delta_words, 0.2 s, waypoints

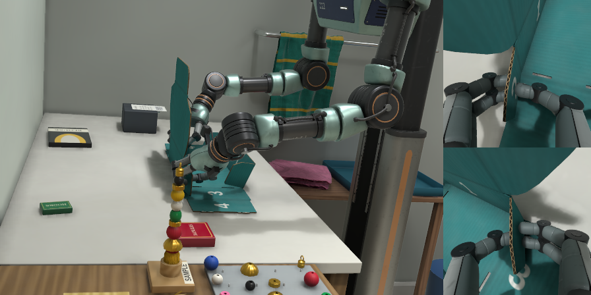R -78 438 1540, -36 71 -61, -70 23 67, 0, tips 0 -5 128, 12 10 130, -12 13 131. L -38 436 1259, -45 69 57, 86 18 47, 0, tips 0 5 127, 12 -11 130, -12 -10 131. Base. Camera 1270, 3 27 96, 99 -11 0

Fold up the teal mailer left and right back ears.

R right 4 near 13 tipnear 3 cw 10 tipright 11t500514488i500483491m500489494 L left 1 down 1 away 3 tipaway 0t500485487i500514494m500510492 B500500500
